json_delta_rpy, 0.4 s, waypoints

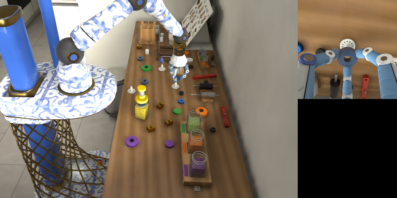R 522 269 62, 1 0 -100, 35 94 1, 34, tips 0 -25 146, 22 13 146, -20 12 146. Base. Camera 415 -1000 943, -3 77 -63, 100 4 1

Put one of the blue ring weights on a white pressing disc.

{"arm": {"position": {"x": -1.6, "y": 0.0, "z": -14.9}, "grip": 0.13, "thumb": {"thumb_x": 0.0, "thumb_y": 10.2, "thumb_z": -3.6}, "index": {"index_x": -14.3, "index_y": -8.4, "index_z": -6.8}, "middle": {"middle_x": 13.3, "middle_y": -7.0, "middle_z": -6.0}}}
